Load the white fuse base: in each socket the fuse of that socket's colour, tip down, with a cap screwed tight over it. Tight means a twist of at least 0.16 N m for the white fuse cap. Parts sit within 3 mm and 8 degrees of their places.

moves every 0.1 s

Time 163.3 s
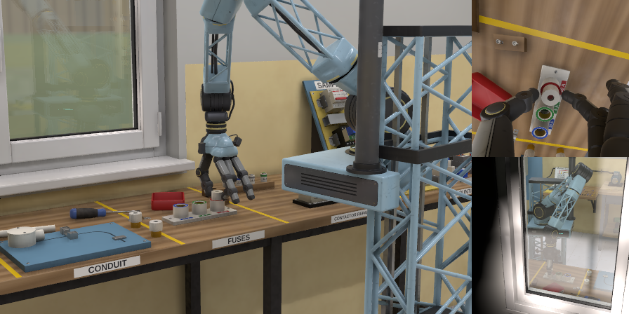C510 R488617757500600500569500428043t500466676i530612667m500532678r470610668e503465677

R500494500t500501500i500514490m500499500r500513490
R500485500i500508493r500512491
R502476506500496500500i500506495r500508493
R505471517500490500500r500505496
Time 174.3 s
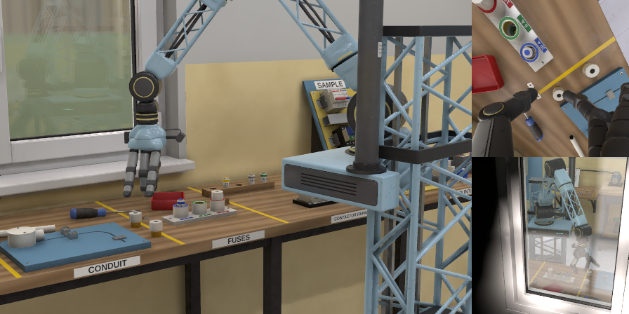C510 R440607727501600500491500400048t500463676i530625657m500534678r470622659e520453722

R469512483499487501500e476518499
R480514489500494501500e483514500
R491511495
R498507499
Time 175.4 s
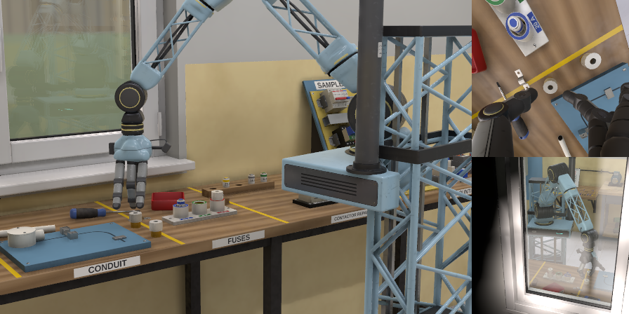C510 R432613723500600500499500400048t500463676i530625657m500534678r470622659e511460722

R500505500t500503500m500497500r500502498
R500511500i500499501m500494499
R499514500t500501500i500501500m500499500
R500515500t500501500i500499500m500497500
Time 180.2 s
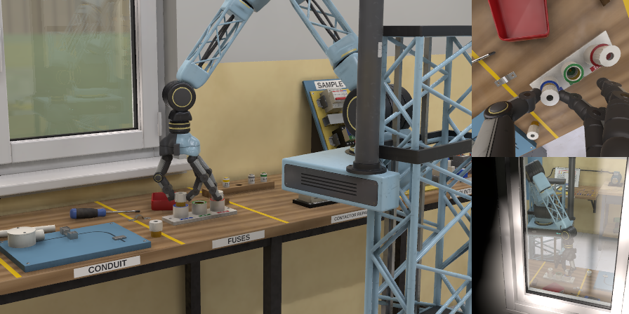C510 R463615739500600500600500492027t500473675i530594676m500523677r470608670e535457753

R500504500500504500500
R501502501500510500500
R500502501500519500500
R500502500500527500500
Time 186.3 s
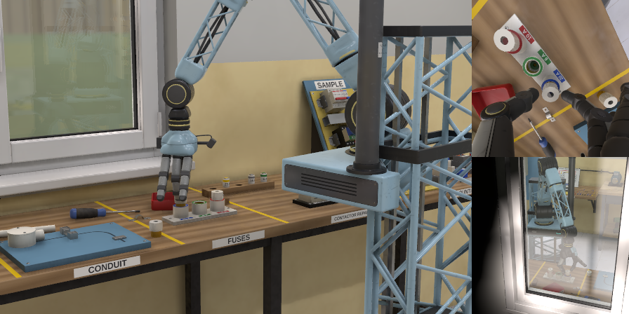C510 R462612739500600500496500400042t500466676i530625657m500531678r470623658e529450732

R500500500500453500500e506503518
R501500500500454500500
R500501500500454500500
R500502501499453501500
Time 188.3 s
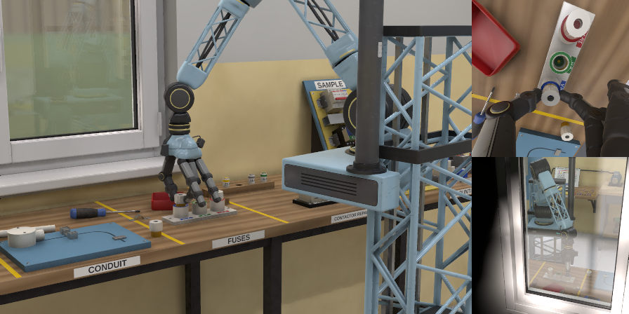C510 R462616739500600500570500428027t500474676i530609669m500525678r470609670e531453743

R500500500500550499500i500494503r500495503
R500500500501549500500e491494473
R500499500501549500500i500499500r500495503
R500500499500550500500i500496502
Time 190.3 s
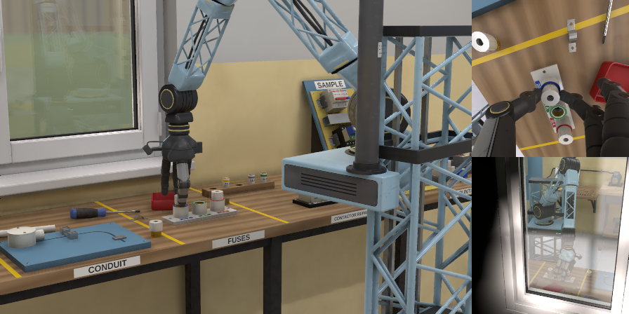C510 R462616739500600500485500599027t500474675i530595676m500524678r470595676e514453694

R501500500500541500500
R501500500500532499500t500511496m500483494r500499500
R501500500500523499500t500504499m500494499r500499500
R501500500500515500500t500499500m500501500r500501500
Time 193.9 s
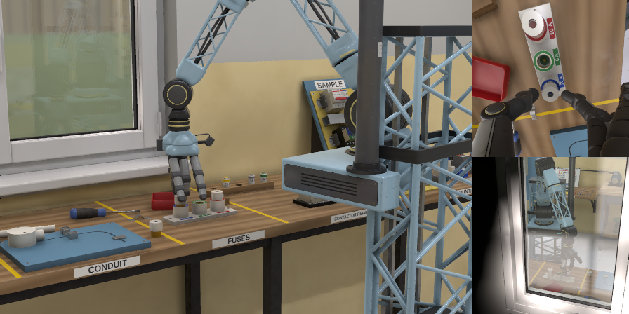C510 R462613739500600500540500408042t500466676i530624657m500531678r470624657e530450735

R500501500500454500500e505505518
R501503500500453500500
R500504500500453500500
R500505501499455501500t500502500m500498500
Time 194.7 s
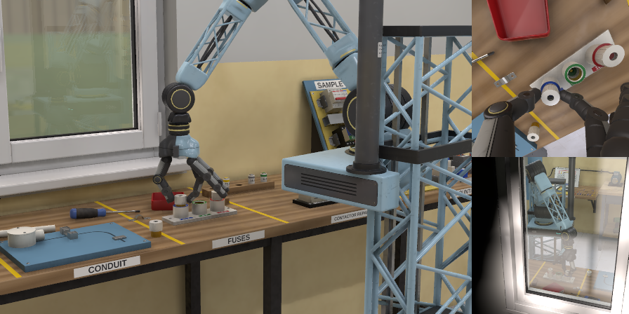C510 R462616739500600500600500492031t500471676i530624657m500526678r470624657e533457751

Rt500505500m500499500
Rt500502499m500496498
R500500500500503500500t500507498i500495504m500487496r500495504
R500500500500513500500t500512496i500493506m500479493r500493506
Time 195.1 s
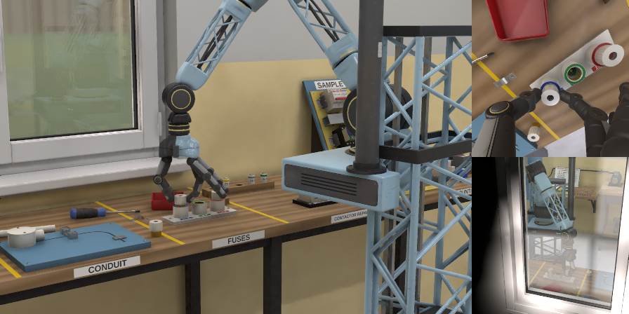C510 R462616739500600500599500488028t500473676i530622659m500525678r470622659e533457751

R500500500500525500500t500514495i500492506m500477491r500492506
R500500500500538500500t500514495i500492506m500477492r500492506
R500500500500546500500i500492506r500492506
R500500500500549500500i500492505r500492505
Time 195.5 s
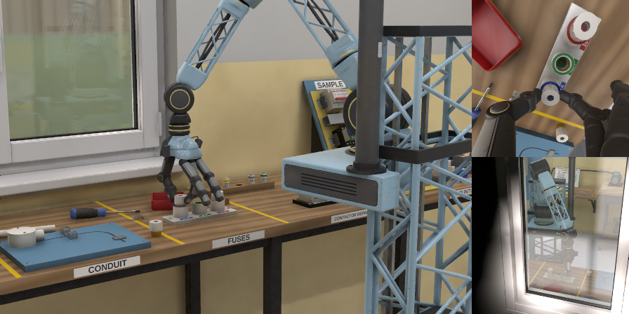C510 R462616739500600499576500435027t500474675i530612667m500524678r470612666e531454745

R500500500501549500500i500492505r500492505
R500500500501550499500i500492505r500492505
R500500500500550499500i500492505r500492505
R500500500500549500500i500492504r500492504
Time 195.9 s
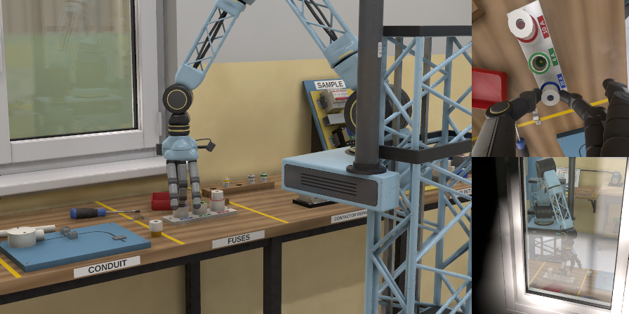C510 R462616739500600499511499401027t500474675i530602673m500524678r470602672e528452735

R500500500501549500500i500492504r500491504
R500500500501550500500
R500500500500550500500
R500500500500549500500
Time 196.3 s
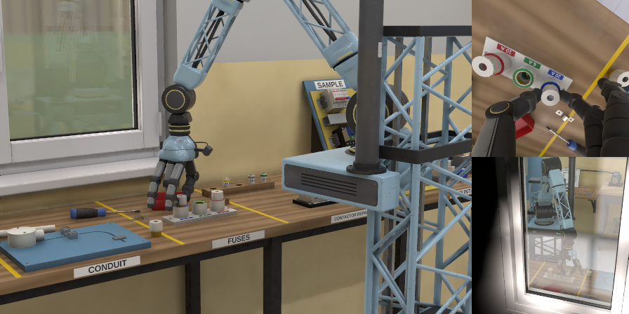C510 R462616739499600499440499420027t500474675i530596676m500524678r470595676e525451726

R500500500500549499500e490499475
R500500500500550499500
R500501500501550499500
R500500500501549499500
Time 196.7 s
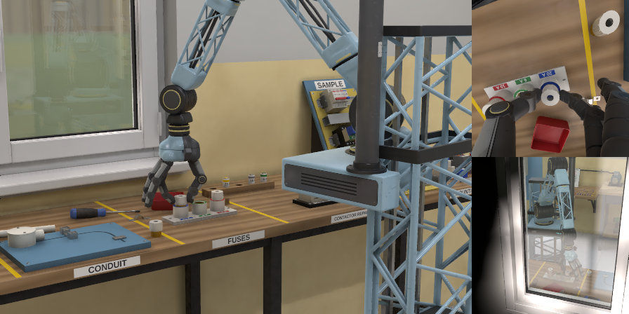C510 R462616739500600500401500483027t500474675i530596676m500524678r470595676e521450716

R501500500501549500500
R501501500500549500500
R501501500500549499500
R501501500500550499500
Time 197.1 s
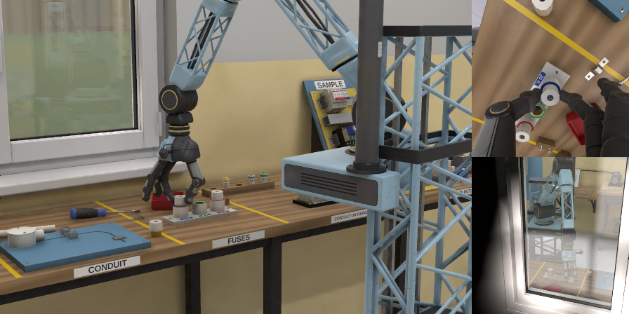C510 R462616739500600499416500554027t500474675i530596676m500524678r470595676e518451707

R501500500500550499500
R501500500500549499500
R501501500501549499500e490506473
R501501500501550499500
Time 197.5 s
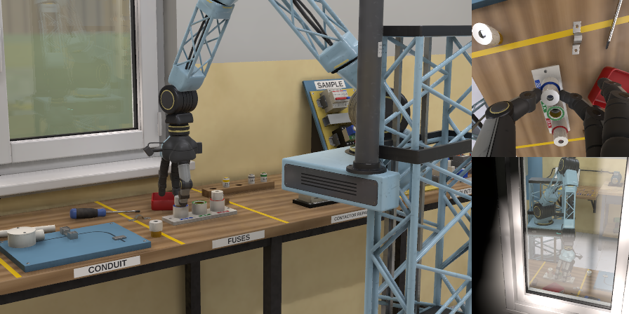C510 R462616739500600500476500597027t500474675i530596676m500524678r470595676e514453697

R501501500500548500500
R501500500500541500500
R501500500500532500500t500511497i500499500m500483494
R500501500500523499500t500504499m500494498
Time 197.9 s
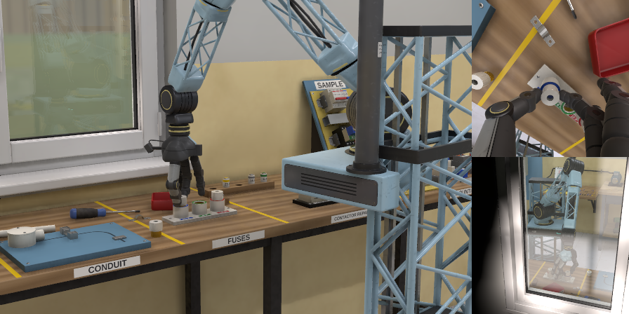C510 R462616739500600500532500595027t500473676i530595676m500524678r470595676e511455689

R501500500500515500500t500499500i500501500m500501500
R501500499500508500500i500501500
Rt500499500
R500501500m500500499
Rt500497500i500502499m500503500r500502499
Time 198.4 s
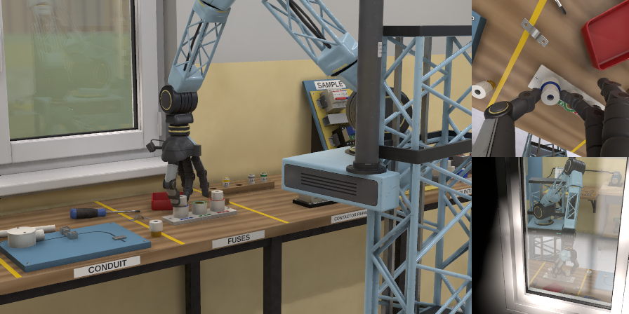C510 R462617739500600500542500591031t500471676i530596676m500526678r470595676e511456687

Rt500493500i500511494m500506500r500511495
Rt500494500i500517490m500506500r500516491
Rt500497500i500519488m500503500r500516490
R500499501500498500500i500516488r500515490
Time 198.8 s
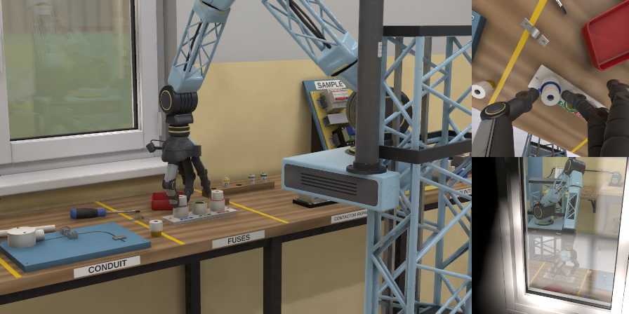C510 R462617739500600500542500591043t500466676i530612667m500532678r470609668e511456687

R500497501500488500500i500511491e503498502
R500495500500476500500i500507494r500508494
R500494499500465500500r500507495
R500494500500457500500i500502499
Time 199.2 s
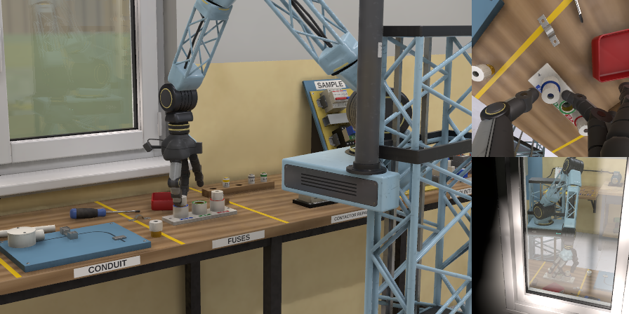C510 R462615739500600500511500599043t500466676i530623658m500532678r470622659e513454690

R500496501499453500500i500502499
R501497501499453500500
R501498500499453501500
R500499499500453501500
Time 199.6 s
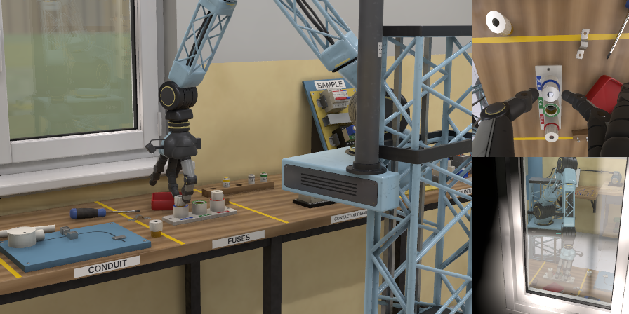C510 R462614739500600500443500582043t500466676i530625657m500532678r470625657e518451700

R500500500500454500500e506497517
R500500500500454500500
R500499501499453500500
R501499501499453500500
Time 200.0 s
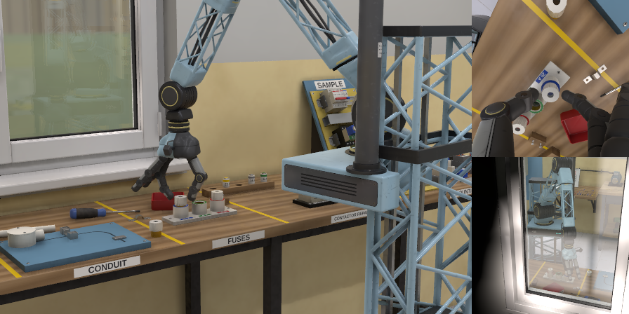C510 R462614739500600500403500525043t500466676i530625657m500532678r470625657e521449709

R500500501499453500500
R500500500500453500500
R500500500500454501500e506499516
R500500500499454501500
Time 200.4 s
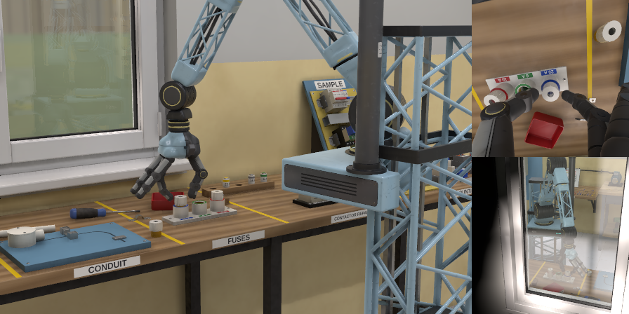C510 R462614739500600500411500455043t500466676i530625657m500532678r470625657e523449717

R500500500499453500500
R500500501500453500500
R500500500500454500500
R500500500500454500500
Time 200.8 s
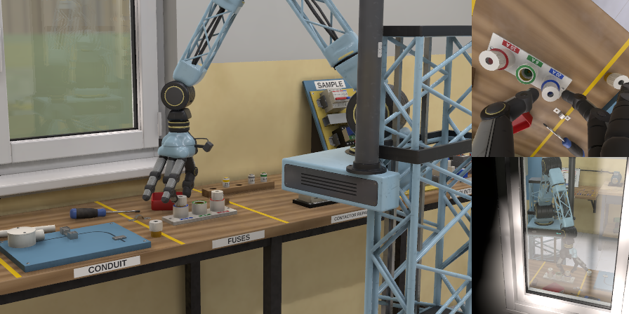C510 R462614739500600500461500408043t500466676i530625657m500532678r470625657e526449726

R500500501499453500500
R501499500499453500500e507502519
R501500500500453501500
R500500499500454501500
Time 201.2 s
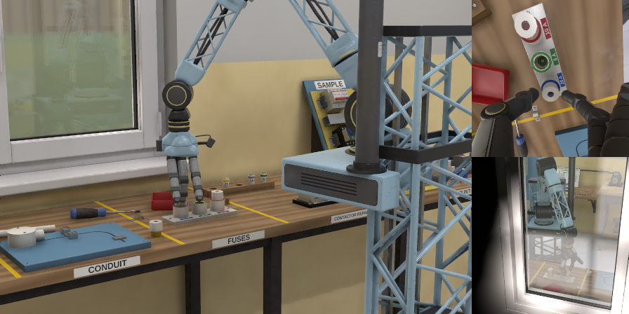C510 R462614739500600500532500405043t500466676i530625657m500532678r470625657e529450734

R500501500500454500500
R500502501499453500500
R500504500499453500500
R500505500500455500500t500502500m500498500
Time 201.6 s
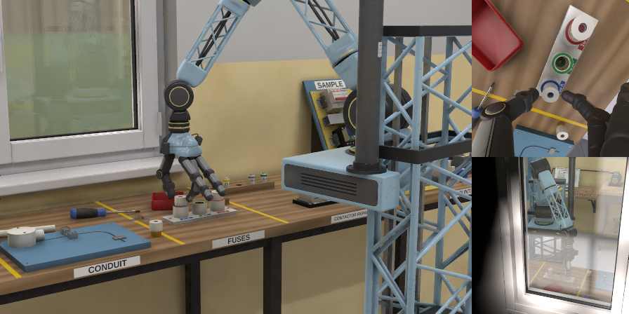C510 R462615739500600500586500449043t500466676i530625657m500532678r470625657e532454745

R499505500500461501500t500505500m500495500
R500505500500470501500t500505500
R501504501500484500500t500505500m500495500
Rt500505500m500495500
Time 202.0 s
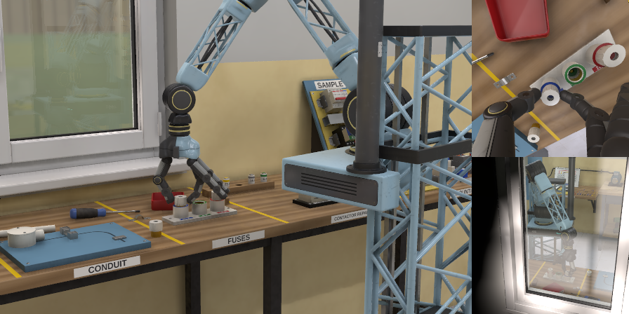C510 R462617739500600500600500491033t500471676i530625657m500527678r470625657e533457751

Rt500505500m500495500
Rt500503499m500495498
R500500500500502500500t500511496i500496503m500482493r500496503
R500500499500512500500t500519493i500493506m500471488r500493506e497497491
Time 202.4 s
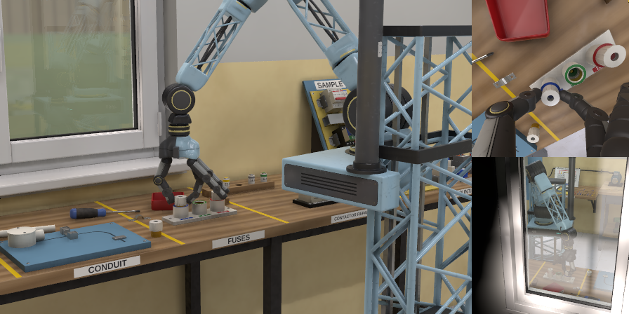C510 R462617739500600500600500490029t500473676i530624658m500525678r470623658e533457751

R500500499500525500500t500521492i500493506m500467486r500493506
R500499499500538500500t500521492i500492506r500492506
R500499500500546500500i500492506r500492506
R500500500500549500500i500492506r500492506
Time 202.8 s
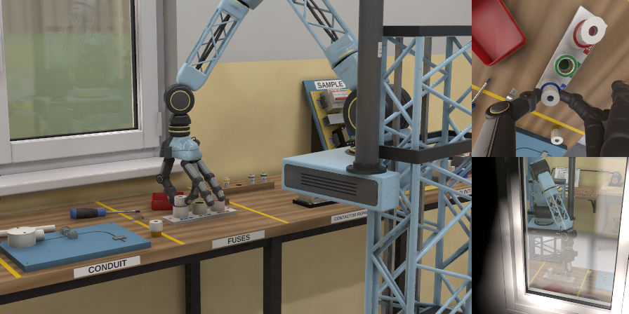C510 R463617739500600500582500442027t500474675i530614666m500524677r470614666e530454744

R499500499500550500500i500492505r500492505
R499499500500550500500t500521492i500492505r500492505e491494474
R499500500500550499500
R499500500501550499500i500493504r500493504
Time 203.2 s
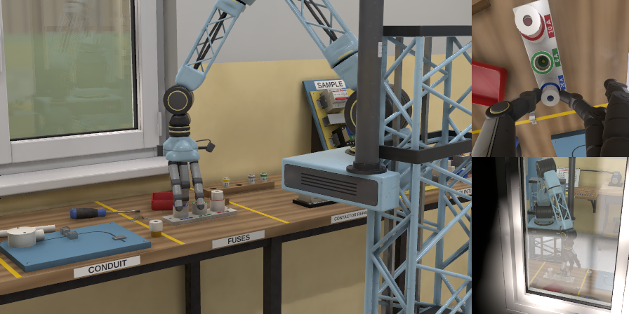C510 R462617739500600499520499402027t500474675i530605672m500524677r470605672e527452734

R499499500501549500500
R500500500501549500500
R500500500500550500500
R499500500500550500500i500498501r500498501
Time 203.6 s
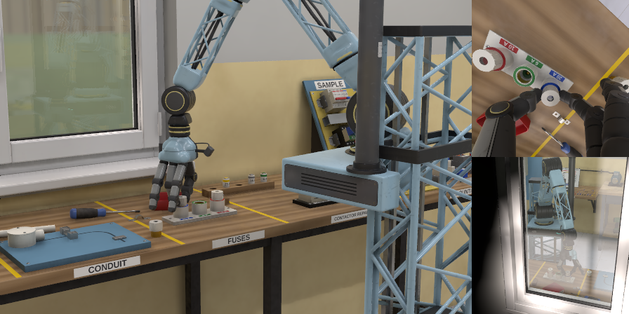C510 R462617739500600500448500415027t500474675i530600674m500524677r470600675e523451725

R499500500500549500500
R500500500500549499500e491500475
R500500501501550499500
R500500501501550499500
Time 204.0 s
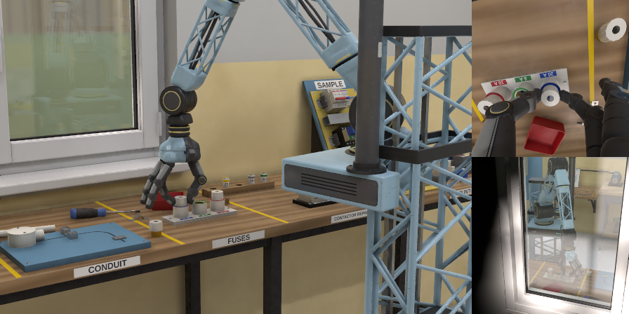C510 R462617739500600499404500474027t500474675i530599675m500524677r470598675e520451715

R500500501501549500500
R500500501500549500500
R500500501500550500500
R501500501500550499500
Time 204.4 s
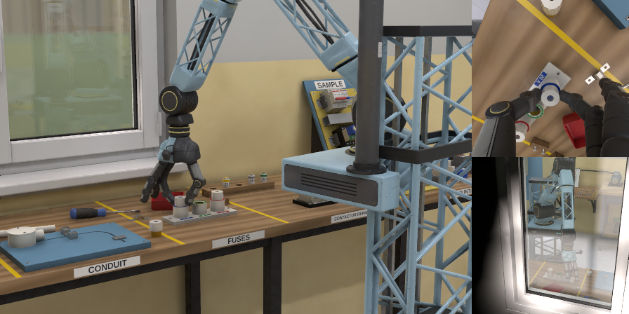C510 R462617739499600499412500547027t500474675i530599675m500524677r470598675e517452706

R501500500501549499500
R501500500501549499500
R501500500500550499500e490506474
R500500500500551500500
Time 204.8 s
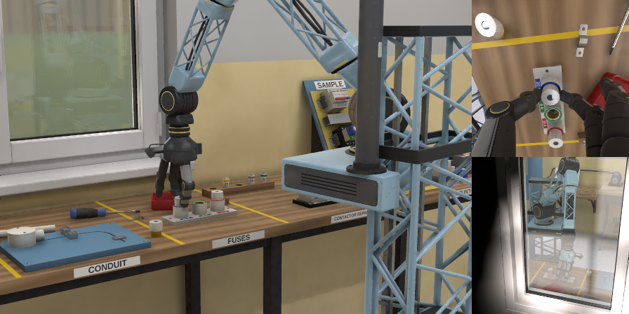C510 R462617739500600500466500594027t500474675i530599675m500524677r470598675e513454696

R500500500500550500500
R497500500501542500500
R498500500500534499500t500516494i500499500m500476491r500499500
R499500500500525500500t500506498m500491497
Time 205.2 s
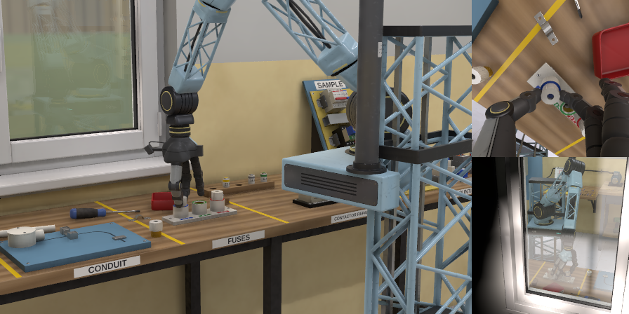C510 R463617739500600499528500596026t500474675i530598675m500524677r470598675e510456688

R497500501500517500500t500499500i500501500m500501500r500501500
R498500501500509500500i500501500r500501500
hold
Rt500499500m500500499
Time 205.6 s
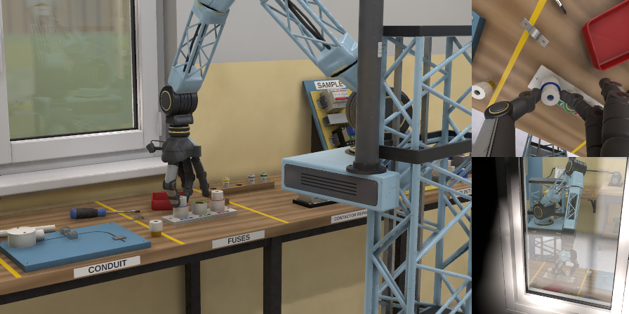C510 R462617739500600499542501591030t500472676i530599675m500526678r470599675e510457686

Rt500497500m500502500
Rt500494500i500508495m500505500r500508495
Ri500514491m500505501r500514491
Ri500519487r500519487
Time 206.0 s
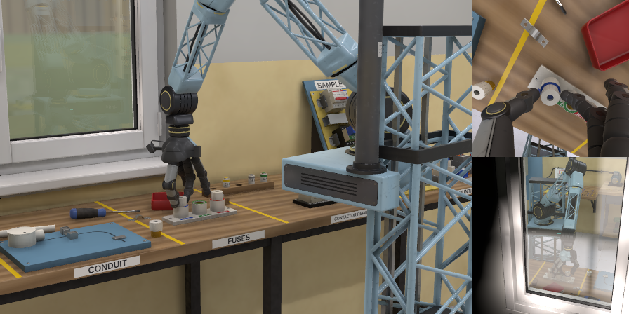C510 R462617739500600499542501591040t500467676i530608669m500530678r470608669e510457686

R500498500t500499500i500516489m500501500r500516489
R500489500t500501500i500512491r500512491
R502479502r500507494
R508472512501499500500i500503497e517487497
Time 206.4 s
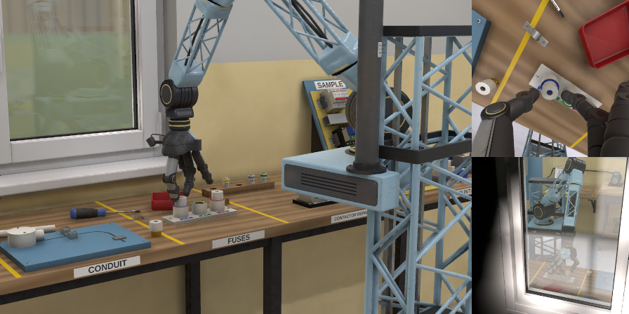C510 R463611740499600500542501591040t500467676i530623659m500531678r470621660e513455685

R516472524500497500500r500504497e518486506
R523482537500493500500i500503497r500505496
R528494545500489500500i500504496r500503497
R530500548500486499500
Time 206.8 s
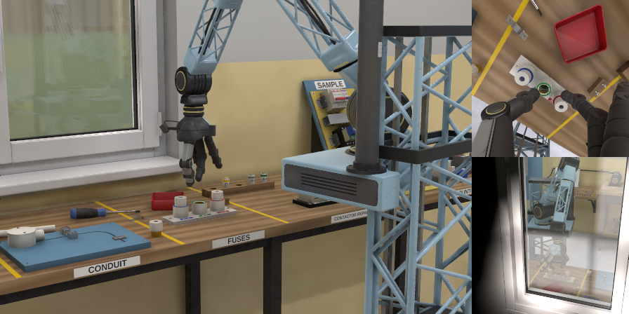C510 R473605756499600500530500595040t500467676i530622660m500531678r470624658e519449692

R531500547500485499500
R531500547500485500500r500503497
R530500548500485500500
R530500548500484500500
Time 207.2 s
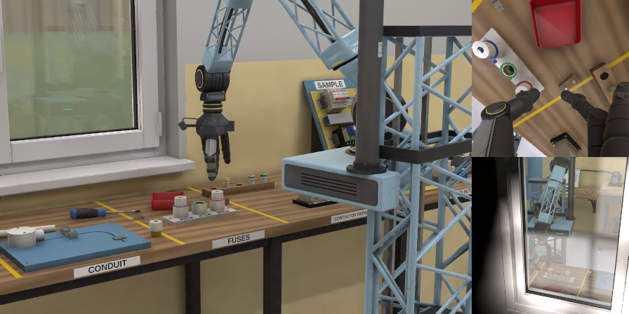C510 R486605777500600499507501600040t500467676i530622660m500531678r470622659e522448709

R530500547500484500500e507501533
R531500547500484500500e507503532
R530500547501485500500
R530500547501485500500
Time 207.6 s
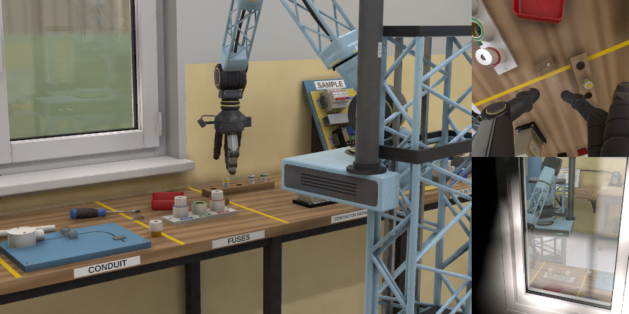C510 R500605797500600500483500599040t500467676i530622660m500531678r470622659e526449724

R530500547500484500500
R531500548500484500500
R531500547500485500500
R530500547500486500500
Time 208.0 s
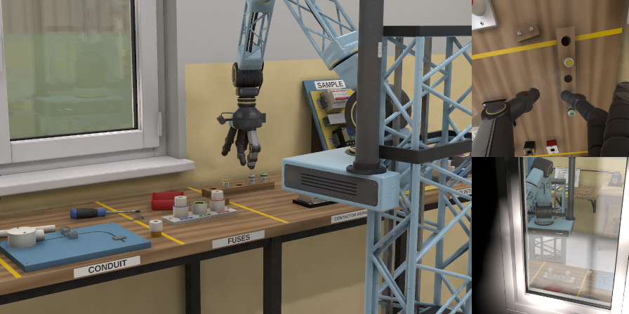C510 R513605818500600499460501592040t500467676i530622660m500531678r470622659e531452739

R530502547501487501500e511510532
R529505545501490501500e509512531
R526507540501495500500e507513530
R518509528500498500500
